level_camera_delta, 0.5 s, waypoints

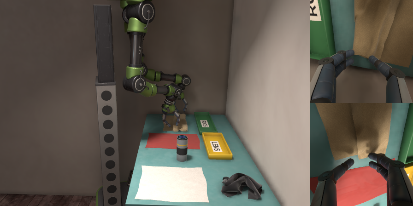R 119 641 1657, 28 96 -2, 96 -28 -5, 34, tips 0 -26 145, 12 25 146, -12 25 146. L 196 629 1931, 18 98 -1, -98 18 6, 34, tips 0 26 145, 12 -25 147, -12 -25 147. Base. Camera 1491, 0 28 96, 100 1 0

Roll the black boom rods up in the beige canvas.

R467496550502500524501t500499500i500501500m500500500 L409506494501500508501t500500500i500500500m500500500 B500500500
